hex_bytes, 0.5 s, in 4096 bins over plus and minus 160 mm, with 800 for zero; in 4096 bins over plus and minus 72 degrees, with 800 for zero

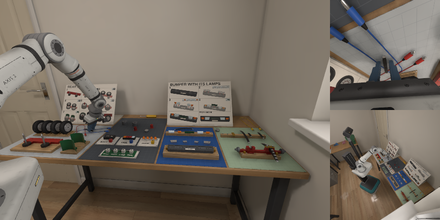R -494 407 879, -45 87 20, -42 -1 -91, 21. Base. Camera 425, -1 32 95, 100 4 0

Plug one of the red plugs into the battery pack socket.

80C7FE7FE7FA7FF803FFF800800800
